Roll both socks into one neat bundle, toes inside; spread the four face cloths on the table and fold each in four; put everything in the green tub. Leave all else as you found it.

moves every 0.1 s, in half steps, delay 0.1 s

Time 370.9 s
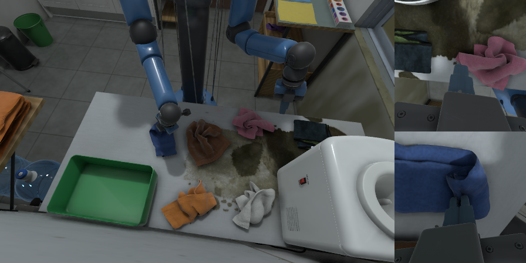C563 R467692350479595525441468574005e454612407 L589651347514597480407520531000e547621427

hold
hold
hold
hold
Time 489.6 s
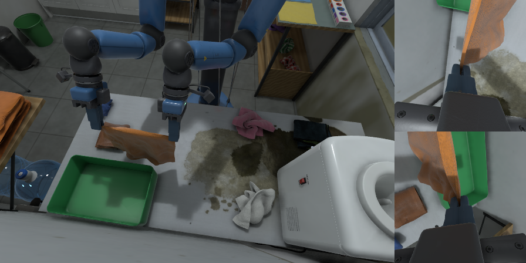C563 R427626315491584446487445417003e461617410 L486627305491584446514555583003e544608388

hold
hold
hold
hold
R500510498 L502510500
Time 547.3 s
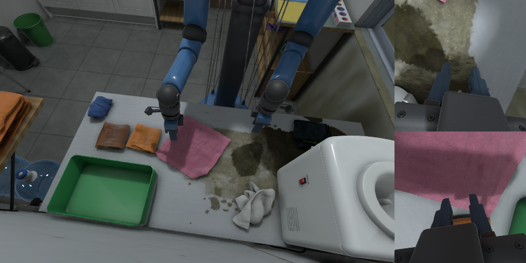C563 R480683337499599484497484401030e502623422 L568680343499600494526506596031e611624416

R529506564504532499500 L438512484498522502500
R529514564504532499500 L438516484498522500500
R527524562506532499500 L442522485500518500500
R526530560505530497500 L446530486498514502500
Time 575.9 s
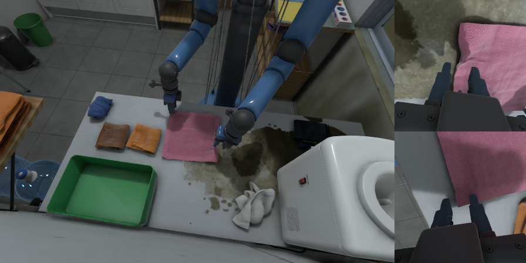C563 R475694377498599490484490402030e515622451 L529688326480598504404479519030e589614386

L502494528497530495500
L502494528497534495500
L503494528497534495500
L504494530497532495500
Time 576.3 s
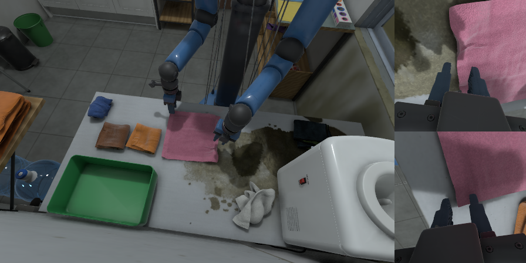C563 R475694377498599490484490402030e515622451 L530686332484599505410484541030e589616389

L502494530497532495500
L502494528497534495500
L503494528497534495500
L503496528497532495500
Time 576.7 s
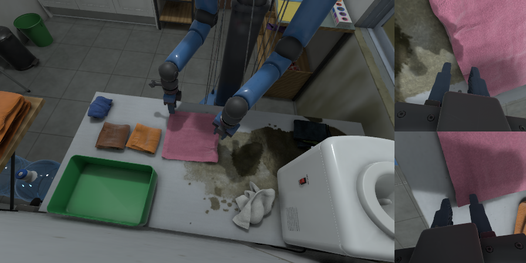C563 R475694377498599490484490402030e515622451 L530685338490599506423488563030e590617393

L502498528497532495500
L502500530497532496500
L502502532497532496500
L500506533495532497500
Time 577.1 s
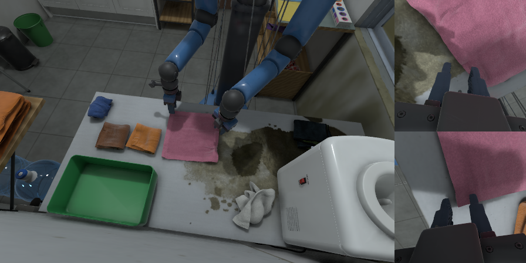C563 R475694377498599490484490402030e515622451 L531685345495600505441493580030e591618397

L498508533493534497500
L499512535493534497500
L499512535491532498500
L499514537494532499500
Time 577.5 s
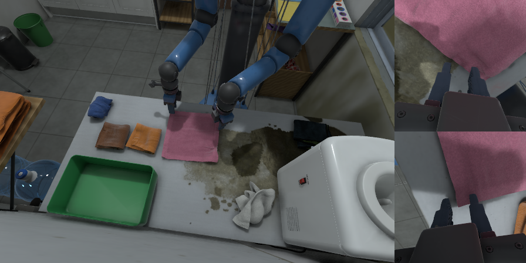C563 R475694377498599490484490402030e515622451 L531687352498600501463498593030e593620401

L499514535494532499500
L499514535493532497500
L499514535493532497500
L499516535494532499500
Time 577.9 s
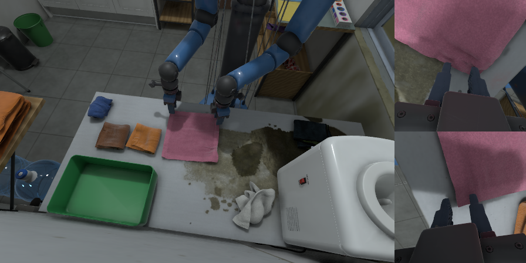C563 R475694377498599490484490402030e515622451 L531690360499600496487504599030e596621406

L497514535494532499500
L500512529494526499500
L500508518496518499500
L500504510
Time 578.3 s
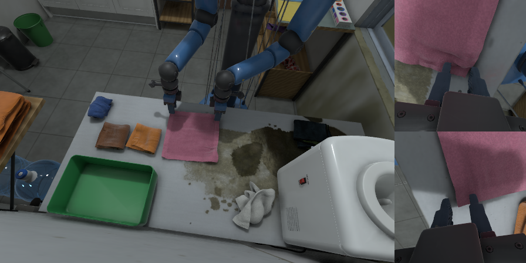C563 R475694377498599490484490402030e515622451 L530693367499600492508508599030e599622410

L498500502500502500500
L500500500
hold
L500500500500502500500
R502504498 L502504500500504500500
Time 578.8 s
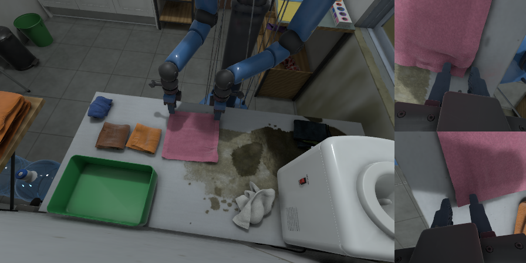C563 R475694377498599490484490402030e515622451 L530693368499600491511509599030e600622411

R501510496502498500500 L502510502500508500500
R503516493502496500500 L504518501500512500500
R502518491502496500500 L504522501500512500500
R501516496 L504520501500508500500
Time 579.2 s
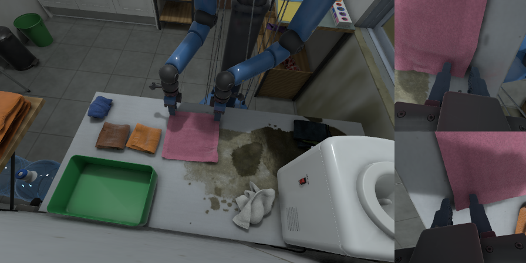C563 R475697376499600491486491401030e514622450 L531696368498600491518509598030e600622411

R500512500500498500500 L502516500
R500508500
hold
hold
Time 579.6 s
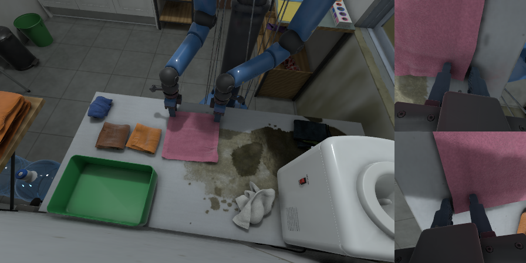C563 R475699375499600491487491401030e514622449 L531699368498600491520509598030e600622411

R500502500500500500490 L500502500500500500470
R500502500500500500490
R500502500502500500490
hold
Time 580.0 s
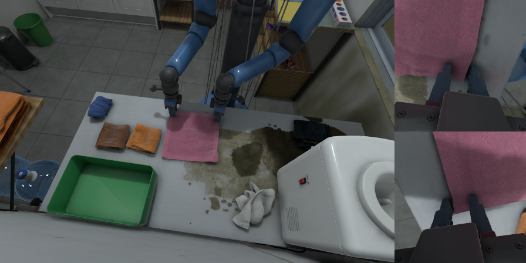C563 R475699375499600491487491401030e514622449 L531699368498600491520509598022e600622411

R500502500500500500500
R500502502500500500490
R500502502500500500490
R500502500500500500490
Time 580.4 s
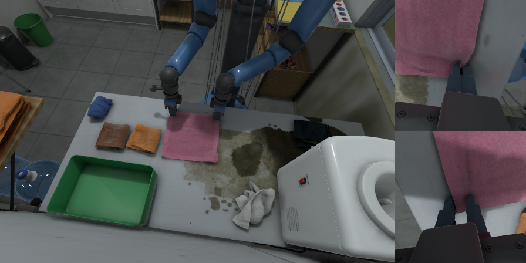C563 R475698375498600491487491401021e514622449 L531698367498600491520509598003e600622411

hold
hold
R500504500502500500493
R500504500502500500493
